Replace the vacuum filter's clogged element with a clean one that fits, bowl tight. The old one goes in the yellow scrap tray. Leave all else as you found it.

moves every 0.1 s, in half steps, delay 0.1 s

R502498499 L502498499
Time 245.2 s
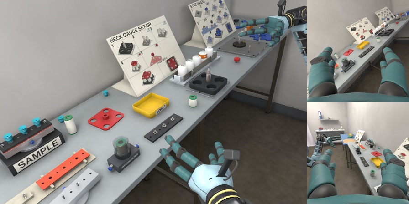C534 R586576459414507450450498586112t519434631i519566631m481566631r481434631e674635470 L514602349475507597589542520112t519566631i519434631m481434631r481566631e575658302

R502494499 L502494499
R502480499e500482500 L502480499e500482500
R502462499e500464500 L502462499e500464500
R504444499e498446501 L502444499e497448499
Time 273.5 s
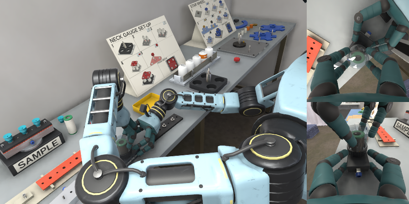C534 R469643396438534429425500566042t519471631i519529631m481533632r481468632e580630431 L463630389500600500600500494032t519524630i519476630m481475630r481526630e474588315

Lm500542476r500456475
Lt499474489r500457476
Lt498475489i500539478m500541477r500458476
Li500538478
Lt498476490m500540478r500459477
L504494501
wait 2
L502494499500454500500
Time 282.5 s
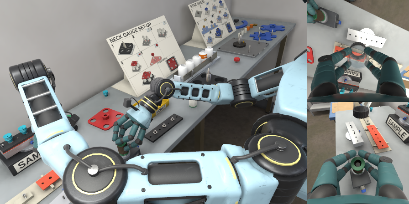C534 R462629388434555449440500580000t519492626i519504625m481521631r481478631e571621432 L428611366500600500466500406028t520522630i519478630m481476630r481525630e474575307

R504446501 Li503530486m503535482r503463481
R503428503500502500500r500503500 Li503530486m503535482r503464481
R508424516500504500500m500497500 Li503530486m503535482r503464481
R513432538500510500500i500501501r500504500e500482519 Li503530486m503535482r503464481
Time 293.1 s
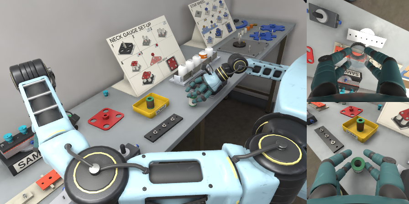C534 R529637462419558498497500600025t519479631i519520631m481523632r481477632e647623450 L428611366500600500466500406028t520522630i519478630m481476630r481525630e474575307

R491388486500496500500r500506498 Li506530486m506535481r506463480
R473388465500492500500m500494498 Li506530486m506535481r506463480
R451410443500486500500m500494498 Li506530486m506535481r506463480
R431442422500482500500m500493498r500506498 Li506530486m506535481r506463480
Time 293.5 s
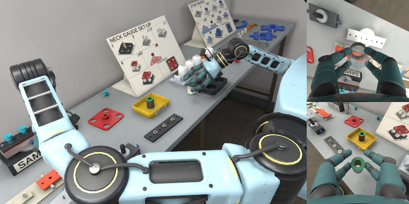C534 R526620459419558496495500600025t519479631i519521631m481523632r481477632e642620455 L428610366500600500466500406028t520522630i519478630m481476630r481525630e474575307

R419470407500478500500m500493498r500507498 Li506530486m506535481r506463480
R412486399500476500500e381524499 Li506530486m506535481r506463480
R411494395501476502500m500492498 Li506530486m506535481r506463480
R408498394501476502500r500508498 Li506530486m506535481r506463480
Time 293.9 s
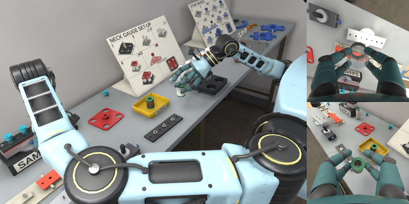C534 R513615445420559486483500599025t519479631i519521631m481523632r481477631e625622458 L428610366500600500466500406028t520522630i519478630m481476630r481525630e474575307

R408500394501476502500m500492497 Li507530486m506535481r506463480
R408500394498476501500 Li507530486m506535481r506463480
R411500395498476501500r500509497e389502466 Li507530486m506535481r506463480
R411500395499474503500m500492497e391498461 Li507530486m506535481r506463480
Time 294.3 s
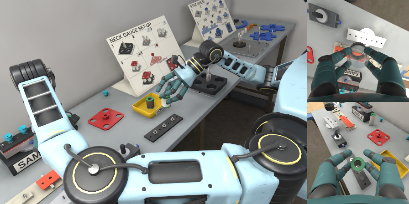C534 R498615428423559476471500596025t519479631i519521631m481522631r481477631e606624456 L428611366500600500466500406028t520522630i519478630m481476630r481525630e474575307

R411502395501474502500m500491498e396492456 Li507530486m506535481r506463480
R409502396501476502500e399486452 Li507530486m506535481r506463480
R409500396501476502500r500509497e401478447 Li507530486m506535481r506463480
R411500395499476503500e404474442 Li507530486m506535481r506463480
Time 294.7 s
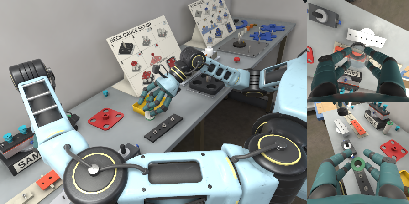C534 R483615412427559466457500591025t519479631i519521631m481523631r481478631e589622449 L428611366500600500466500406028t520522630i519478630m481476630r481525630e474575307

R411500395499476503500m500490497r500510497e406468437 Li507530486m506535481r506463480
R412502397499478503500e411464433 Li507530486m506535481r506463480
R423508410499480503500m500489497e425466437 Li507530486m506535481r506463480
R446518434501482502500r500510498e449478450 Li507530486m506535481r506463480
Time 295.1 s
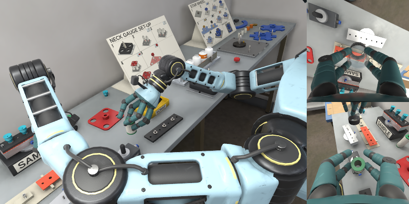C534 R468615395432559456446500584025t519479631i519521631m481522631r481478631e574617440 L428611365500600500466500406028t520522630i519478630m481476630r481525630e474575307

R467522460m500489497 Li507530486m506535481r506463479
R485520480499494503500r500511498 Li507530486m506535481r506463479
R495512491m500488497 Li507530486m506535481r506463480
Li507530486m506535481r506463480
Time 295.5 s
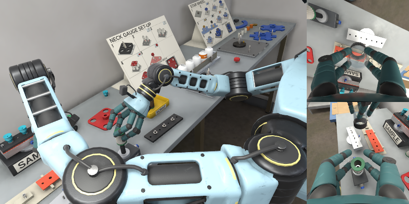C534 R462618388435559452440500580025t519479631i519521631m481522631r481478632e567615434 L428611366500600500466500406028t520522630i519478630m481476630r481525630e474575307

R501502497500500500500r500512497 Li507530486m506535481r506463480
R502500499r500512496 Li507530486m506535481r506463479
Li507530486m506535481r506463479
Rm500488497r500513496 Li507530486m506535481r506463480
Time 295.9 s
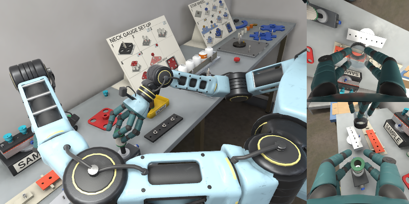C534 R462619388435558451440500580025t519479631i519521631m481522631r481478632e567615433 L428611365500600500466500406028t520522630i519478630m481476630r481525630e474575307

Li507530486m506536481r506463480
R504502501r500513496 Li507530486m506536481r506463480
R505510502m500487496 Li507530486m506536481r506463479
R505518502 Li507530486m506536480r506463479
R503522503 Li507530486m506536481r506463480
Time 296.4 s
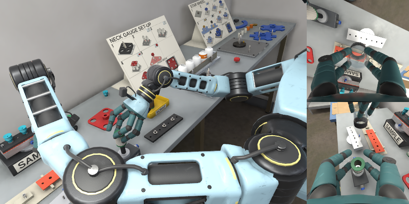C534 R462620388435558451440500580025t519479631i519521631m481522631r481478632e567615433 L428611365500600500466500406028t520522630i519478630m481476630r481525630e474575307

R503526503r500514495 Li507530486m506536481r506463480
R503532501 Li507530486m506536480r506462479
R504536501m500486496 Li507530486m506536480r506462479
R504536501 Li507530486m506536480r506462479
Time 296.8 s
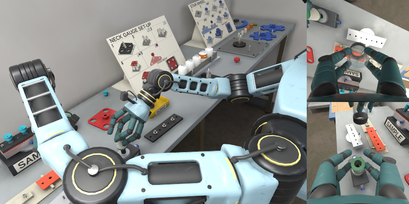C534 R462624388435558451440500580025t519479631i519521631m481522631r481478631e568617433 L428611365500600500466500406028t520522630i519478630m481476630r481525630e474575307

R504530501 Li507530486m506536481r506462480
R504520499r500514495 Li507530486m506536481r506462480
Rm500486495 Li507530486m506536480r506462479
Rm500485495 Li507530486m506536480r506462479
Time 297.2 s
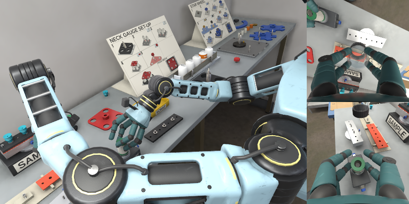C534 R462629388435558451440500580025t519479631i519521631m481522631r481478631e570619433 L428611365500600500466500406028t520522630i519478630m481476630r481525630e474575307

Rr500515495 Li507530486m506536480r506463479
R503500501 Li507530486m506536480r506463479
Li507530486m506536480r506462479
Li507530486m506536480r506462479
Rm500485495 Li507530486m506536480r506462479
Rt500488500i500513500m500497497r500503497 Li507530486m506536480r506462479
Rt500477500i500524500m500511499r500489499 Li507530486m506536480r506462479
Ri500522500m500516499r500485499 Li507530486m506536480r506462479
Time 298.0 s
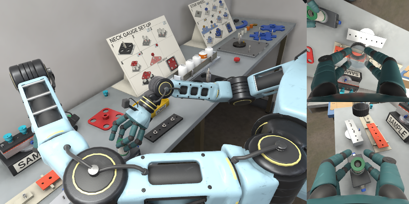C534 R462630388435558451440500580036t519473631i519525631m481522631r481477631e570619433 L428611365500600500466500406028t520522630i519479630m481476630r481525630e474575307

Rm500518500r500482500 Li507530486m506536480r506462479
R507498502497496503500m500515501r500485501 Li507530486m506536480r506462479
R511502509494492506500 Li507530486m506536480r506462479
R517510518489484512500 Li507530486m506536480r506462479
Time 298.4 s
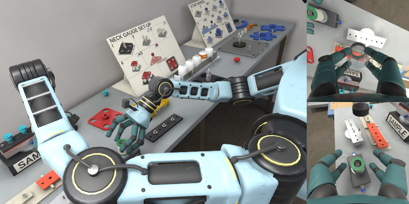C534 R462630388435558451440500580070t519457631i519543631m481539631r481461630e570619433 L428611366500600500466500406028t520522630i519478630m481476630r481525630e474575307

R522516528484478516500 Li507530486m506536480r506462479
R528520533479472520500 Li507530486m507536480r506462479
R529524536476470523500m500501500 Li507530486m507536480r506462479
R528530533478472522500 L513498506i507530486m507536480r506462479
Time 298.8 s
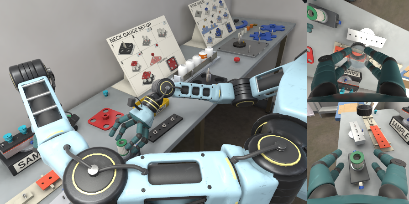C534 R465632391437550440432501573071t519456631i519544631m481543631r481456631e574623435 L428611366500600500466500406028t520522630i519478630m481476630r481525630e474575307

R522536528481478519500 L532498519500498500500i507530486m507536480r506462479
R517540519488484515500 L557498537500494500500i507530486m507536480r506462479
R512542511 L585498555500490500500i507530486m507536480r506462479
R508536504 L604498568500488500500i507530486m507536480r506462479
